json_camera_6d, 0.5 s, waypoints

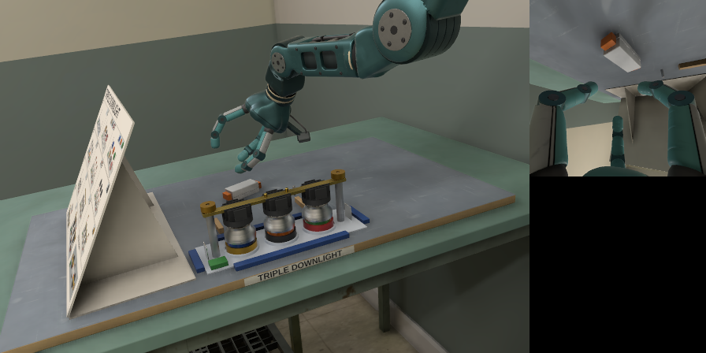R -64 -45 962, -62 74 28, -40 0 -91, 68, tips 0 -42 153, 37 21 152, -37 21 152. Base. Camera 1219, -11 -93 -36
{"arm": {"position": [-0.064, -0.045, 0.962], "rotation": [0.673, 0.678, -0.296, -0.404, 0.001, -0.915], "gripper": 0.068, "thumb": [0.000, -0.042, 0.153], "index": [0.037, 0.021, 0.152], "middle": [-0.037, 0.021, 0.152]}, "base": [0.000, 0.000, 0.000]}

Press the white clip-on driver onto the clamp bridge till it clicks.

{"arm": {"position": [-0.060, -0.033, 0.958], "rotation": [0.962, 0.223, 0.158, 0.093, 0.276, -0.957], "gripper": 0.069, "thumb": [0.000, -0.042, 0.153], "index": [0.037, 0.021, 0.152], "middle": [-0.037, 0.021, 0.152]}, "base": [0.000, 0.000, 0.000]}
